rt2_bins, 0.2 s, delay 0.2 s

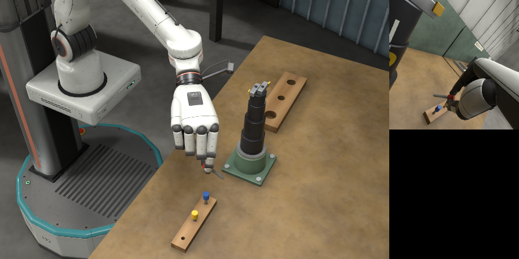R 690 -270 144, 23 -31 -92, 57 -73 38, 1, tips 21 51 176, 22 83 178, 10 64 89, -15 60 80, -32 60 72. Base. Camera 1048 -981 1043, -34 62 -70, 88 48 0

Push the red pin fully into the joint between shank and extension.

0 116 152 126 156 102 102 255 128 128 128 128 128 128 128 128 128 128 128 128 128 128 128 128 128 128
